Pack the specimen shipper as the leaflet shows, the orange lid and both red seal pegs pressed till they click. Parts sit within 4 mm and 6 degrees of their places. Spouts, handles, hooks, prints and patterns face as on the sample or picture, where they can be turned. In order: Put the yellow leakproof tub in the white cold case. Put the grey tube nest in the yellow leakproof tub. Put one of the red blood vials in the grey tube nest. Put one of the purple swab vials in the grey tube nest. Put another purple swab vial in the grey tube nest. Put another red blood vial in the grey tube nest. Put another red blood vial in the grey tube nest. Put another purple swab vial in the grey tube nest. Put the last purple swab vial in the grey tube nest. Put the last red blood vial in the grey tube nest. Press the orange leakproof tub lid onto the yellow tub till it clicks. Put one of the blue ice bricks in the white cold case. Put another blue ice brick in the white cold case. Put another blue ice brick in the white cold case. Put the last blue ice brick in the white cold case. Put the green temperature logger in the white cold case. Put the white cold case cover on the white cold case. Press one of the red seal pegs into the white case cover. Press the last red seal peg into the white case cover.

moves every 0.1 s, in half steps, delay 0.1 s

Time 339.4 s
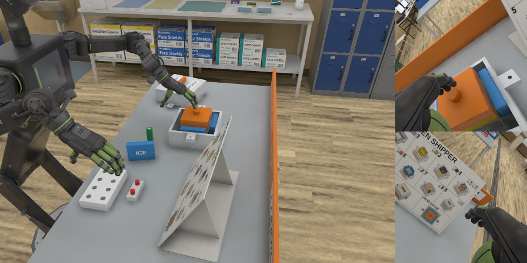C534 R434645416499600500598501479096t515475616i521618616m504619618r488619614l472612597e340618399 L479676551501600501400501508096t515526615i521381616m504380617r488380613l471383593e427628625

L424518429500490500500e525522436
L424520429501490502500e524522428
L424518429499490502500e521524423
L427518430499490502500e517526418
L431522435501492502500e511528417
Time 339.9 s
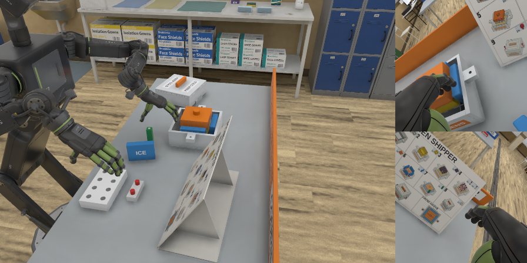C534 R434645416499600500598501479096t515475616i521618616m504619618r488619614l472612597e340618399 L460682531501600501400501499096t515526615i521381616m504380617r488380613l471383593e433634607

L434524438500492500500e505530419
L445522450500494500500e500526431
L456522463500494500500e498520444
L473518479e496516466
L486514489
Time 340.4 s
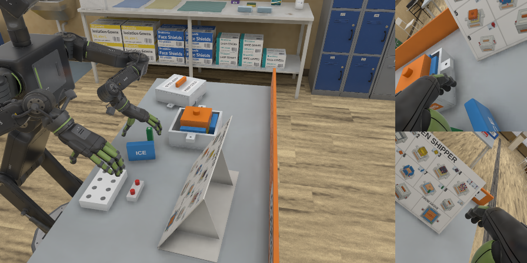C534 R433645416499600500598501479096t515475616i521618616m504619618r488619614l472612597e340618399 L444688516501600501400501492096t515526615i521381616m504380617r488380613l471383593e434641588

hold
L498500501
L499498502
hold
L499500502
L499504502
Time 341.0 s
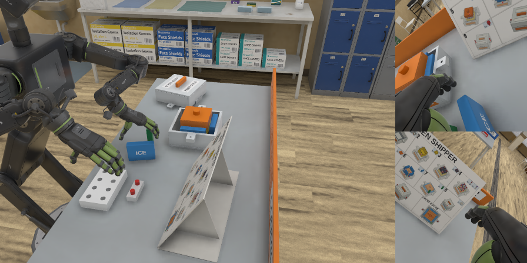C534 R434645416499600500598501480096t515475616i521618616m504619618r488619614l472612597e340618399 L443690514501600501400501491096t515526615i521381616m504380617r488380613l471383593e434642586

L499512502
L499522502
L499528502t500498502i500503503m500504503r500503502l501503503
L499524502501500502500t501496502i500501501m500501500
L499518502t501491504i500504502m500502501r500506504l500505504
